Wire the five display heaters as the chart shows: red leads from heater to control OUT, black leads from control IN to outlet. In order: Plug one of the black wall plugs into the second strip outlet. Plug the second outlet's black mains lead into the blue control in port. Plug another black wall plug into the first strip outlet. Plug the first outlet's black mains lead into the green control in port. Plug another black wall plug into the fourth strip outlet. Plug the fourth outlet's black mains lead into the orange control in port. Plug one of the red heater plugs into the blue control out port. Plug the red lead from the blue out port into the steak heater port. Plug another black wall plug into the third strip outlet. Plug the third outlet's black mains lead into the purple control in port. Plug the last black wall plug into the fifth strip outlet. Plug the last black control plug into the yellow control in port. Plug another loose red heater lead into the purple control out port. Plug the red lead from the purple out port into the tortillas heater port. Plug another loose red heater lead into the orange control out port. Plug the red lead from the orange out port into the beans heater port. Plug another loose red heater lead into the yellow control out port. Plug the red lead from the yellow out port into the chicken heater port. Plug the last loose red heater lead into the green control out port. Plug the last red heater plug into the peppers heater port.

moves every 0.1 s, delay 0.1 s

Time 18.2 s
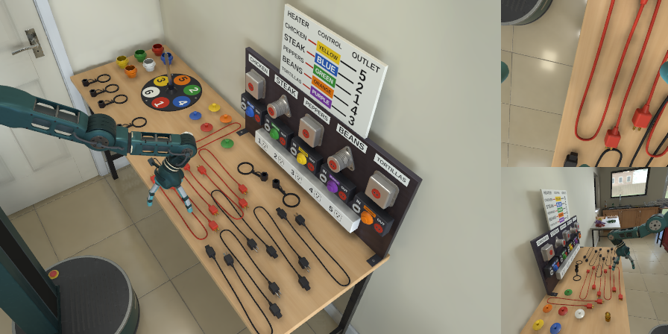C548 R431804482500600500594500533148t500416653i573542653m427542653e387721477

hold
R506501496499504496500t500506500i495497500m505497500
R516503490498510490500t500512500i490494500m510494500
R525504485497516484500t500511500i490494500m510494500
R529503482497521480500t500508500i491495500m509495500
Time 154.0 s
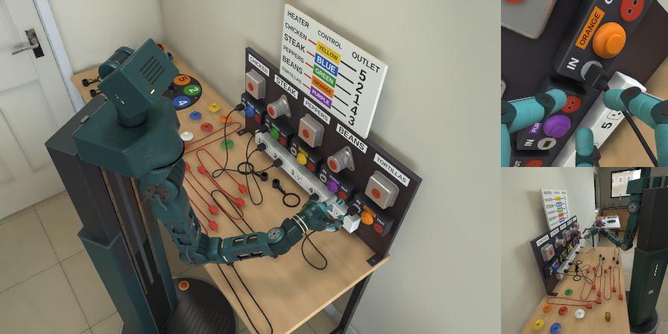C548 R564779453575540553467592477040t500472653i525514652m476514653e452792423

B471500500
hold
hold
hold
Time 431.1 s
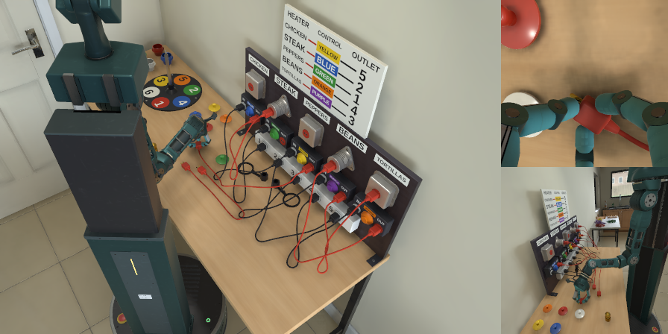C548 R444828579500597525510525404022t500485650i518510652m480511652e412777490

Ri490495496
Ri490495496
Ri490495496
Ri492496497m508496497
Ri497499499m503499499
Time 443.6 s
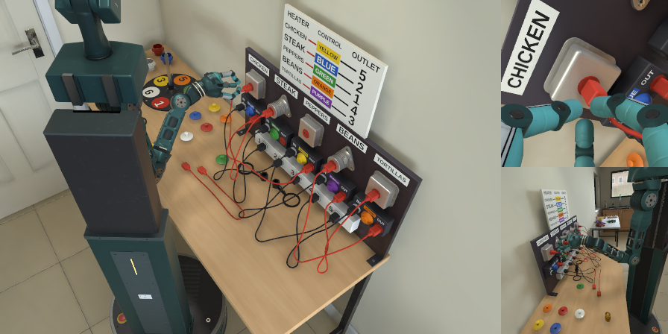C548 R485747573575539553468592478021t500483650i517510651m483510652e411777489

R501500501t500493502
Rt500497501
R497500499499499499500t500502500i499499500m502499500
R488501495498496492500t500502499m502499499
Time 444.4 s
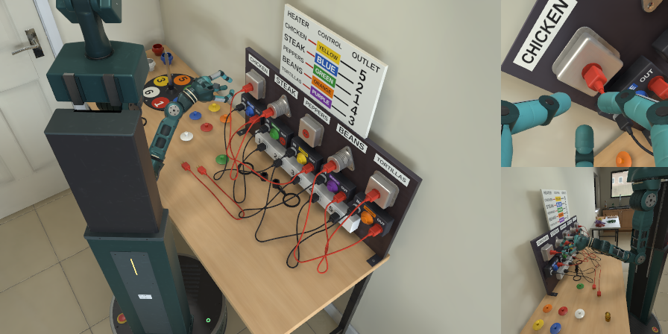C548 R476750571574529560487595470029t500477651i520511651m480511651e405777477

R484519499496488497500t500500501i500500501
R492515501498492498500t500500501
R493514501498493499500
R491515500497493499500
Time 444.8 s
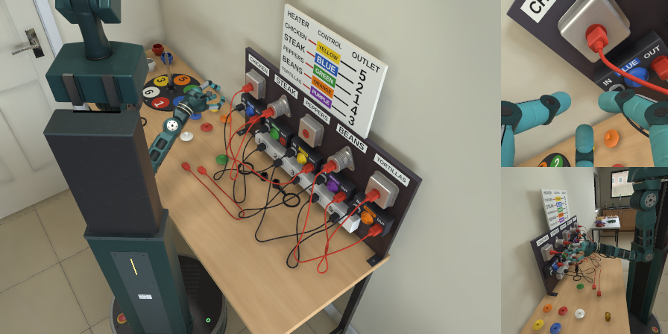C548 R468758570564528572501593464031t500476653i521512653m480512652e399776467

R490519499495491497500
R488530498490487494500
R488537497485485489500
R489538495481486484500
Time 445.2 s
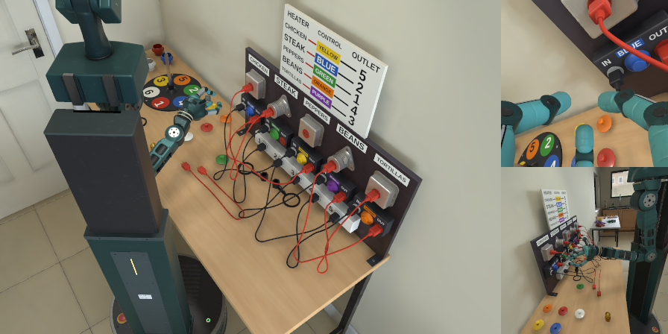C548 R463766570555531578512589457030t500476653i520512653m480512652e395775465

R490533494479488481500
R491529493477490481500
R493527491476490481500
R495527490475490482500
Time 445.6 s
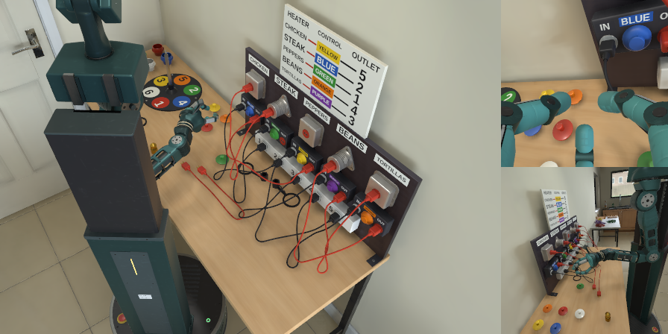C548 R458783567550542575545562435030t500476653i520512653m480512652e391774465

R496528489474489484500
R497529488473489485500
R499530486473489487500
R500532484472490490500
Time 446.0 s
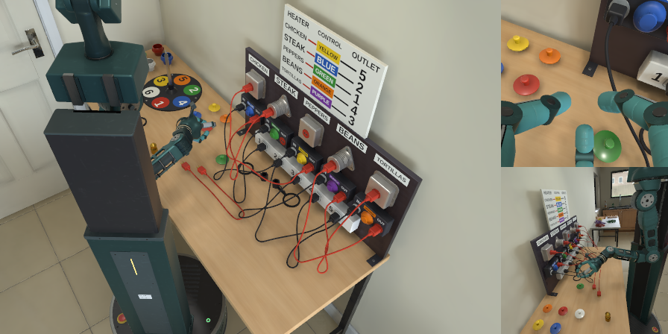C548 R456796562551557564567521429030t500476653i520512653m480512652e392775467

R502535482470491493500
R504537481469491495500
R506535482471492496500
R505528485476494498500
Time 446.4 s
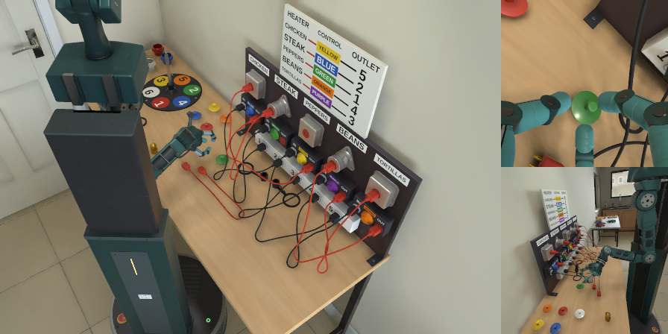C548 R457809554551573546576488436030t500476653i520512653m480512652e396776470

R503519489483496500500
R501509494
R500502498497500500500
hold
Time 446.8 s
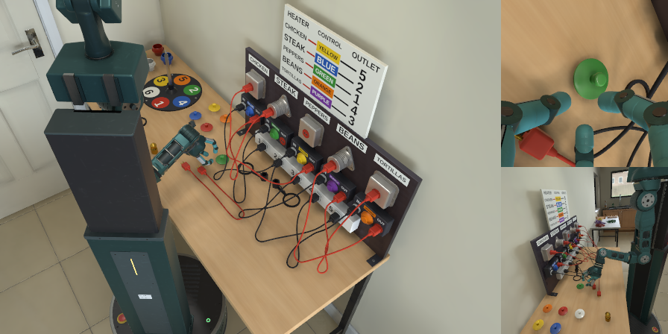C548 R459818549550582529579471446030t500476653i520512653m480512652e401777474

hold
R509504506499500503500t500499499i501501499m499501500
R517508512498500505500
R522509514497500506500t500499500i501501500
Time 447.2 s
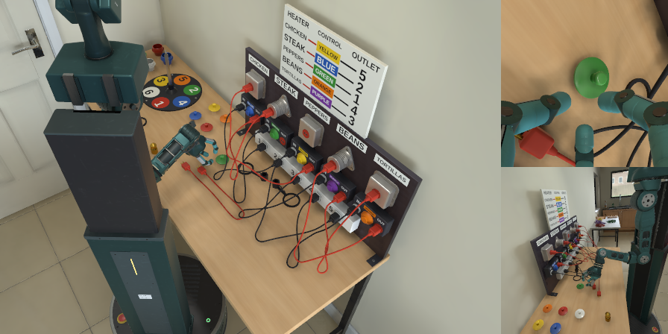C548 R461819550548583528580472447031t500476652i521512652m479512652e405777479

R520509513497500506500
R516510510498500504500
R511510507
R507509504
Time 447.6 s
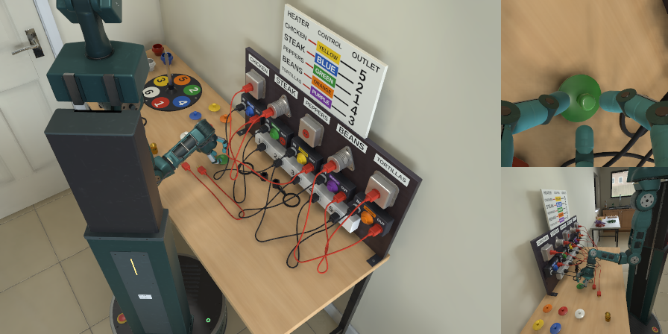C548 R468823555542587525582476448033t500475653i522513653m479512652e411777485

R503507502
R501504501
hold
Rt500503500i497498500m502499500
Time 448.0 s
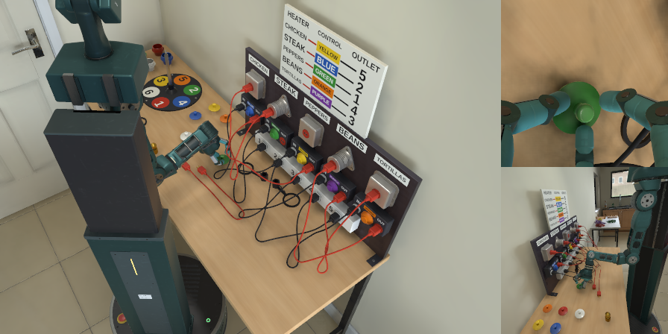C548 R470826556542587525582476448033t500475653i522513653m479512652e413777487

Rt500505500i495497500m504498500
Rt500505500
Rt500505500i495497500m504498500
Rt500505500i495497500m504498500
Rt500505500i495497500m504498500
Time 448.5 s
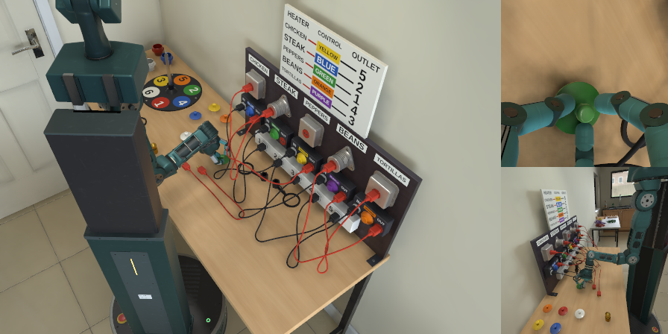C548 R470826556542587525582476448022t500481652i517510653m483510652e413777487

Rt500505500i495497500m504498500
Rt500501500i499500499m504498500
Rt500504498i494497497m504498498
Rt500508497i489494495m509495496
Rt500507497i490494495m508496496
Rt500506498i492495496m506496497
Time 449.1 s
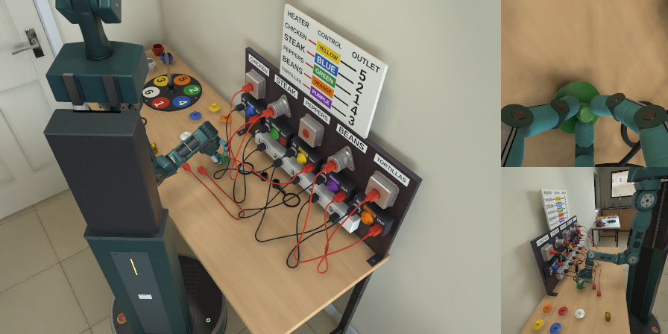C548 R470826556542587525582476448013t500486653i513508653m486508652e413777487

Ri491495496m507496497
Ri492495496m506496497
Rt500506497i491495496m507496497
Rt500507497i490494495m508495496
R501499502
R501498505
R503497513t500506497i491495495m507496496
R504498521i492495496m506496497
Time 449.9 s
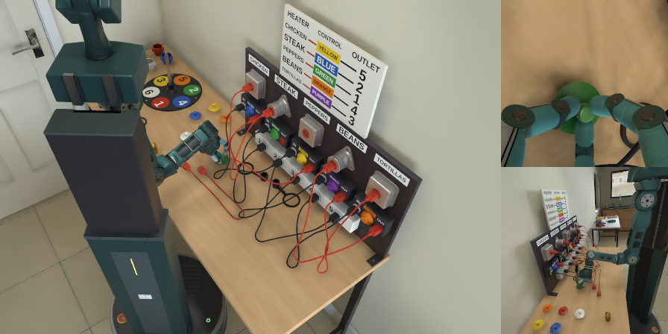C548 R470826557542587525582476448013t500486653i513507653m486508653e414777488

R505499529
R506499533
R506499533m507496497
R506499531i491495495m508496496
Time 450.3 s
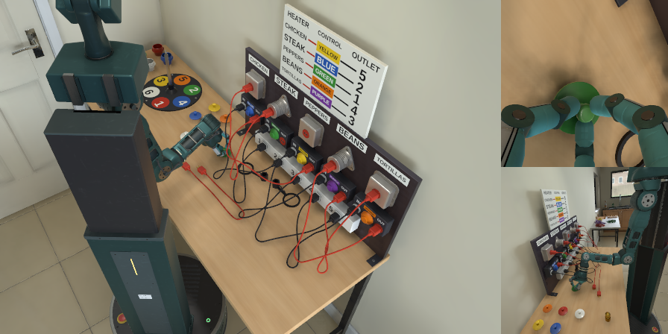C548 R472825570542587524582476448013t500486653i513507653m486508653e421775498

R505499525t500507497i490494495m509495496
R503500519
R502502511i491495495m508496496
R501503506t500504498i494497497m505497498
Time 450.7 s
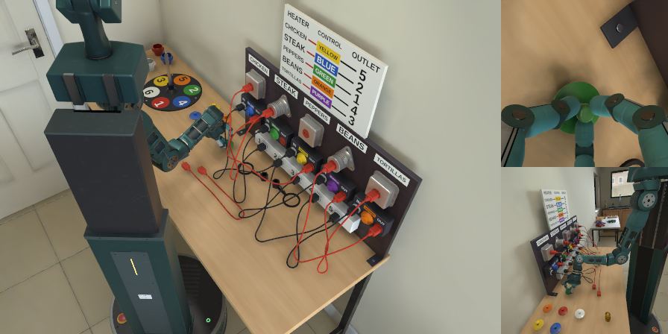C548 R474826580542587524582475448013t500486653i513507653m486508653e425773504

R500502502t500501499i498499499m502499499
Rt500499500i501500500m499500500
Rt500499500m499501500
Rt500498500i501501500m498501500
Rt500498500i502501500m498501500
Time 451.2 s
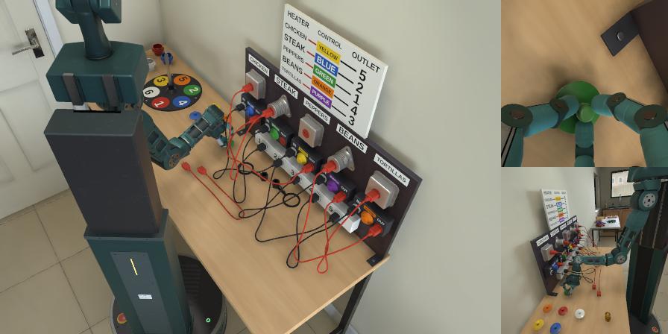C548 R474826581542587525582476448018t500483653i515509653m485509653e425772505

Rt500494500i505503499m495503500
Rt500490500i507504499m491505500
Rt500490500m490506500
Rt500493500i503502500m492505500
Rt500496500m494503500
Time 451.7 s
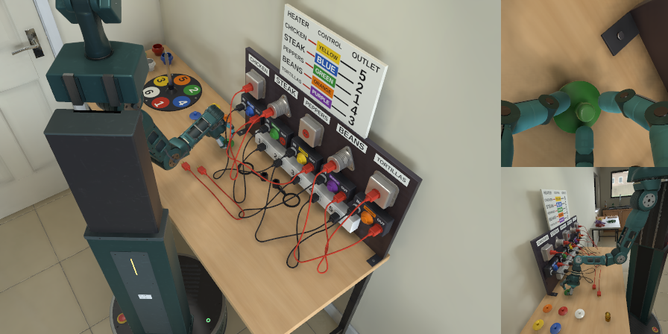C548 R474826581542587525582476448035t500474652i521512652m477513652e425772505

R500500500t500499500m499501500
R499498500t500502500i497498499m502499500
R495491497t500506498i493496497m507496498
R489484494
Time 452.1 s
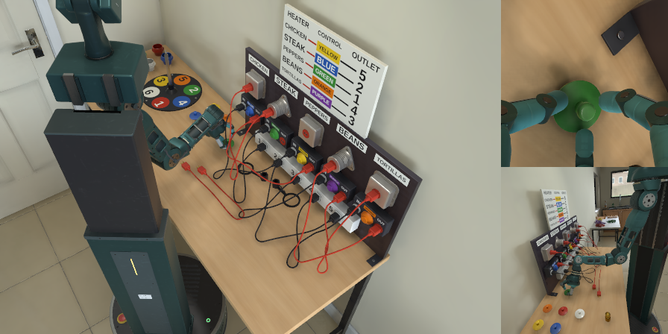C548 R474826581542587525582476448035t500474652i520512652m476514652e425772504

R478481487t500504499i495497498m506497498
R470482482t500496502i505503502m497502502
R478488487t500499501i502501501m500500501
R492496495t500498501i506503502m498501502
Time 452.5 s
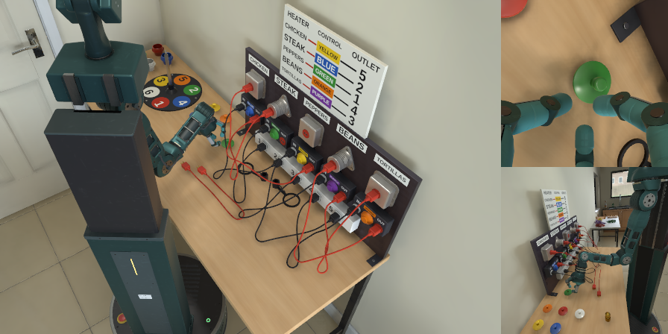C548 R464818574542587525582476448029t500476652i518510651m479512651e418775497

hold
R501501501
hold
hold
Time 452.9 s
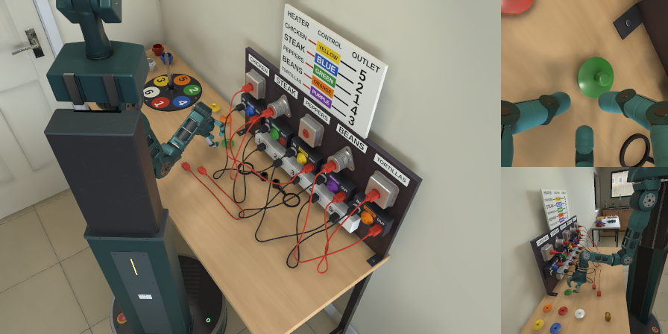C548 R464818574542587525582476448032t500476652i521512652m478512652e418775497

R485490495504498503500t500496500i503502500m497502500
R471480490508495506500
R462474481511494509500
R461474471512496511500
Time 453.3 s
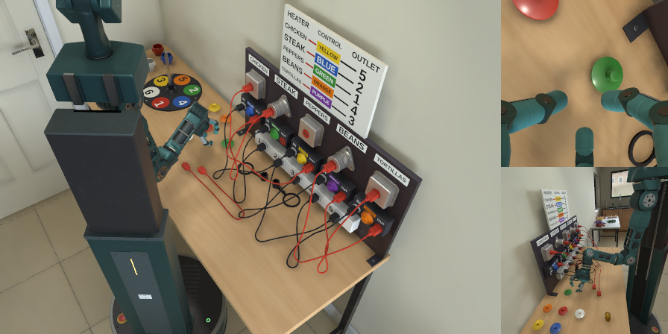C548 R453811570533587536586487450039t500472652i524514652m476514652e413777489

R468483457512504512500
R478494447510512514500
R484502441507519514500
R486507441505523513500
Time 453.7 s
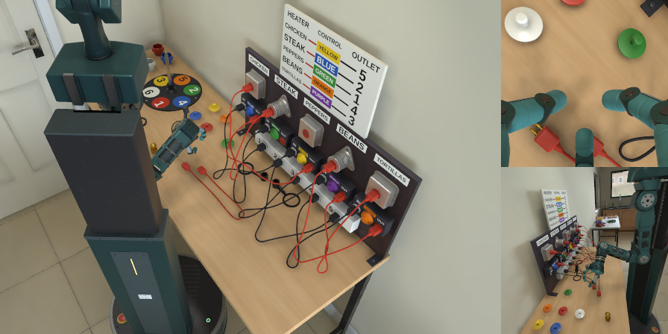C548 R442806549523587545578512438040t500472652i524514652m475514652e395776471

R483509442502525510500
R480508446499524506500
R479506457495515500500
R482504470492506495500
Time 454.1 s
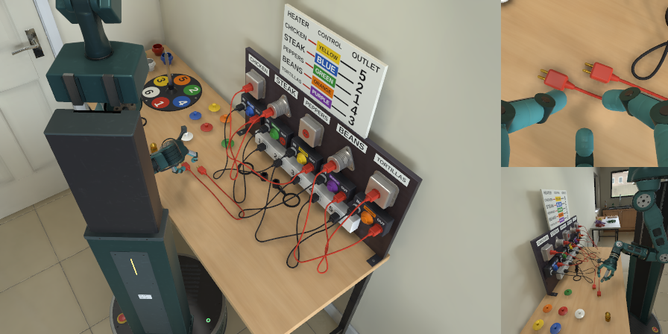C548 R435809529526588539555519419040t500472652i524514652m475514652e374769464

R490503484494501495500
R497501494497500498500
hold
hold
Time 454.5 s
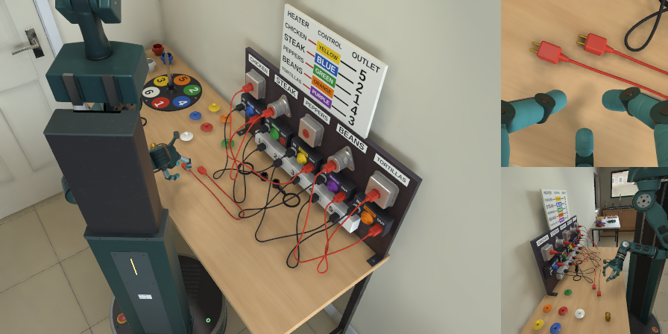C548 R432810523532589532554511416040t500472652i524514652m475514652e365763459

hold
hold
R500501500
R500501501
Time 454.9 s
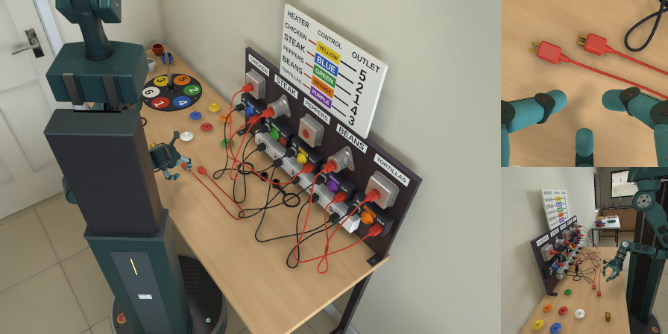C548 R432810523532589532554511416040t500472652i524514652m475514652e365763459

hold
R499500500
hold
hold
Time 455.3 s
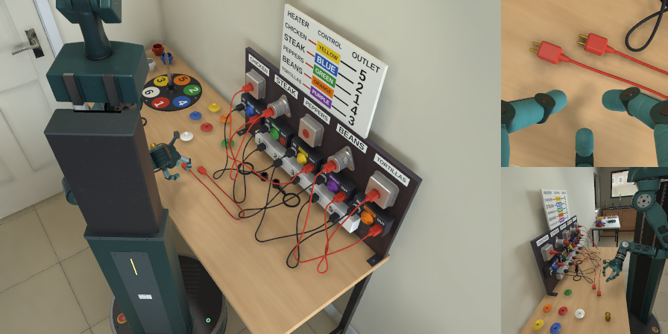C548 R432810523531590532554511416040t500472652i524514652m475514652e365763458

B498500500
B490500500
B479500499
B468500494
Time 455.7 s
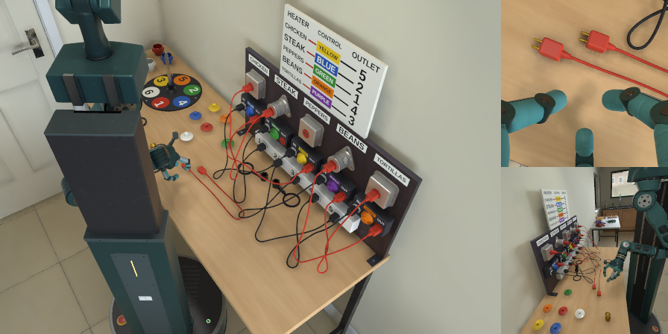C548 R430811521531590532555510417040t500472652i524514652m475514652e365763456

B459501489
B450502488
B443502489
B438502492
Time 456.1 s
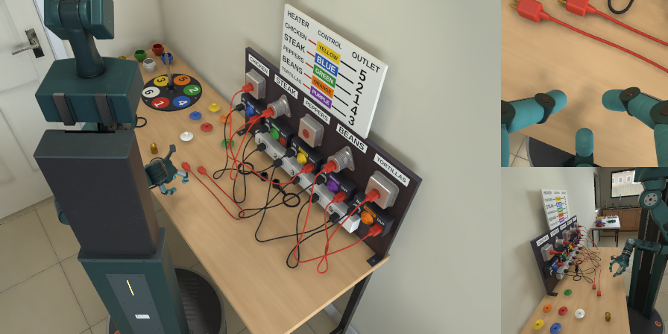C548 R431810502531590532555511417040t500472652i524514652m475514652e365763439

B434502494
R500500499 B432503495
B432503497
B434502500
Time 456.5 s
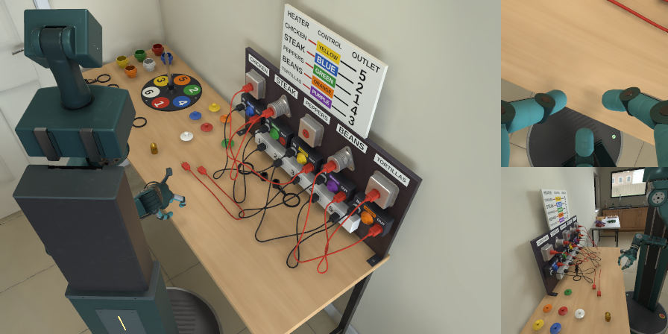C548 R431810469531589532554511416040t500472652i524514652m475514652e365763405

B438502502
B444502502
B451502502
B460502503
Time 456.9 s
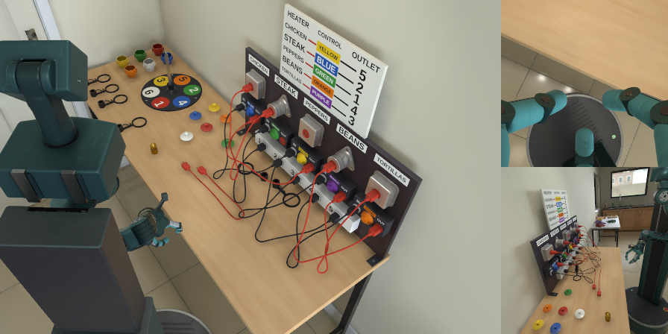C548 R431810445531589532554511416040t500472652i524514652m475514652e364763381

B469502504
B480502505
B491502504
B499502499
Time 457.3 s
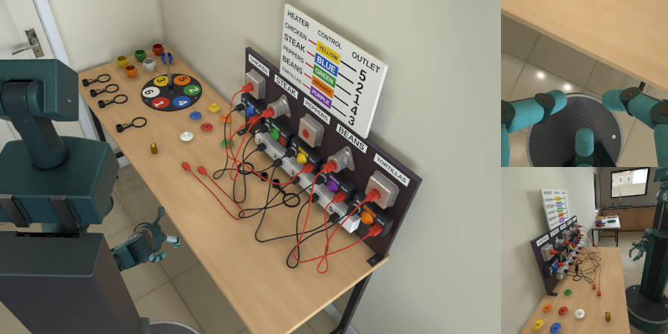C548 R430810435531589532554511417040t500472652i524514652m475514652e364763371

B504502488
B508502476
B511501465
R501500500 B513501455
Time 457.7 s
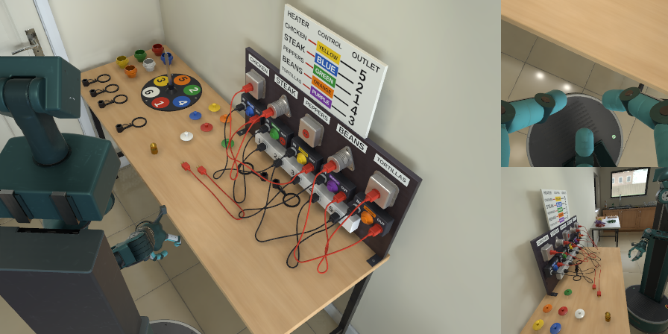C548 R433810437533589530550511414040t500472652i524514652m475514652e364763376

B516501447
B519500440
B522500431
B524500423
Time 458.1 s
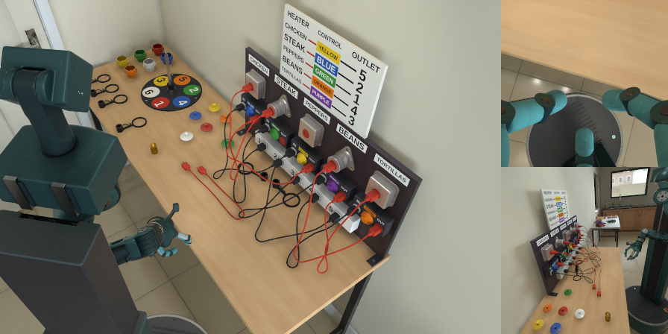C548 R441810440536589526539511409040t500472652i524514652m475514652e365763385

B526499417
R501500500 B527498410
B528498407
B529498406
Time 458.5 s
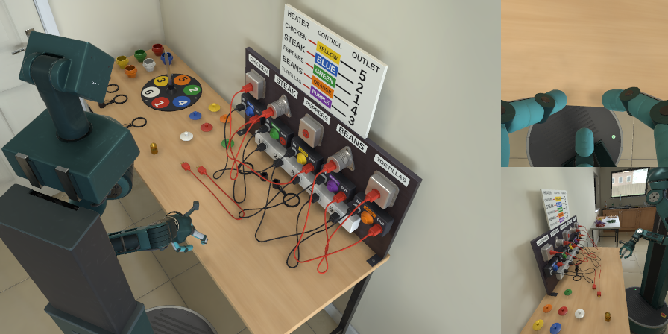C548 R458810441542589516516511402040t500472652i524514652m475514652e371763409

B530497405
B529497405
B529497408
B528497412
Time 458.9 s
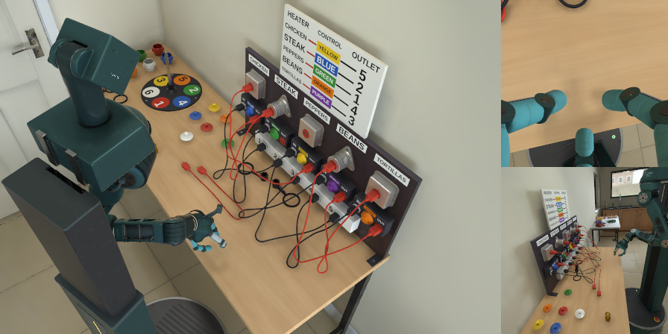C548 R474810438544589505491511401040t500472652i524514652m475514652e382763429

B527497416
B525497422
B524497430
B521498437
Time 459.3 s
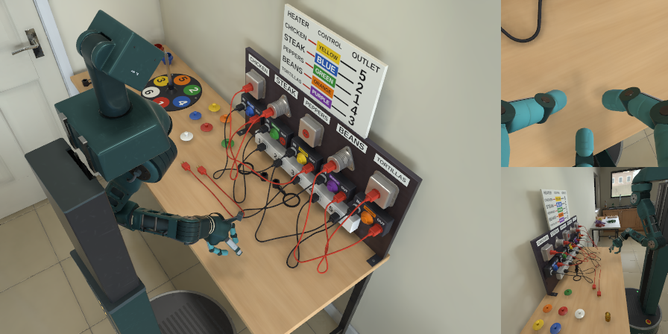C548 R487810433544590497471511405040t500472652i524514652m475514652e393763441

B519498446
B516498455
B513498465
B509498475
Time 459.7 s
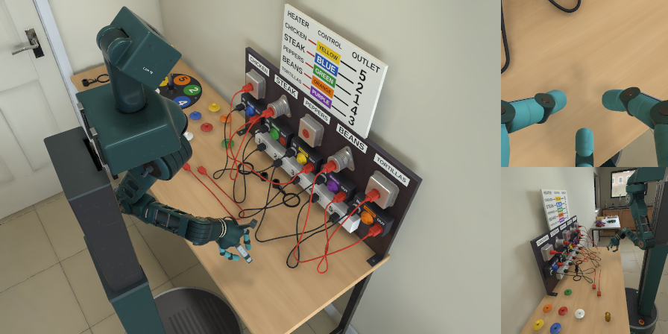C548 R496810427543590489456511411040t500472652i524514652m475514652e407763451

B506499485
R499500501 B502499494
hold
hold
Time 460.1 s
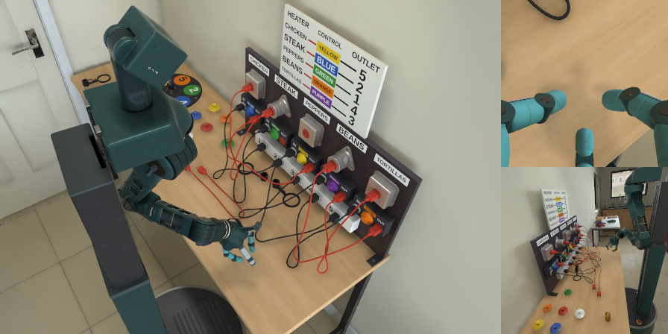C548 R497811426543590488453511412040t500472652i524514652m475514652e408763452

hold
hold
hold
R499503509508500503500 B500500500
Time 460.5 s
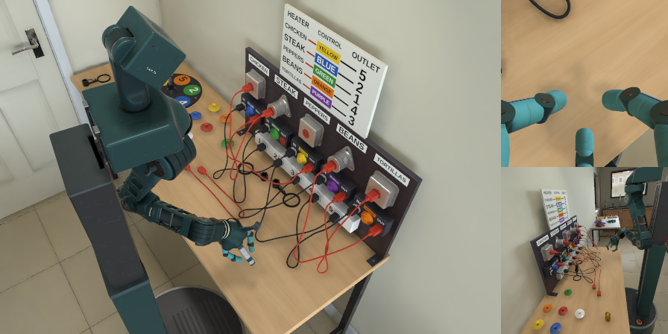C548 R497810426543589488453511412040t500472652i524514652m475514652e408763452

R497506518517499507500
R495508526523496510500
R494509532525492512500
R492508535524487513500
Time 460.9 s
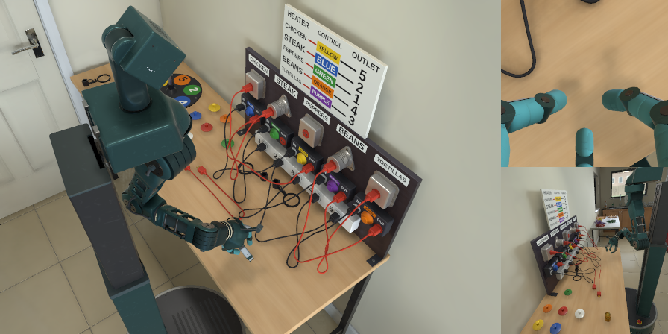C548 R495813435533594513455528415040t500472652i524514652m475514652e414766452

R490506535522483513500
R487504536520480513500
R484503537519478513500
R482502537517476512500
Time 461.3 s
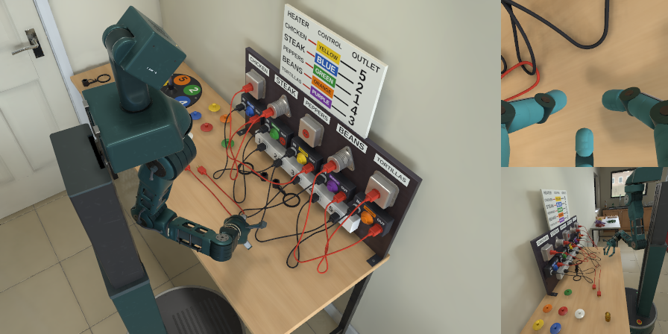C548 R490816452507588547469546417040t500472652i524514652m475514652e421771442

R479501538515475510500
R475500539514474508500
R471499539514473505500
R467499538514473502500
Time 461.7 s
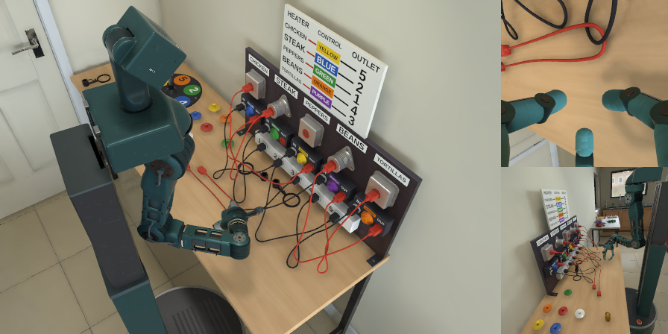C548 R479815468474575561492561421040t500472652i524514652m475514652e427775431

R464499537515473499500
R461498536517474496500
R458497537519477495500
R457497539520482494500
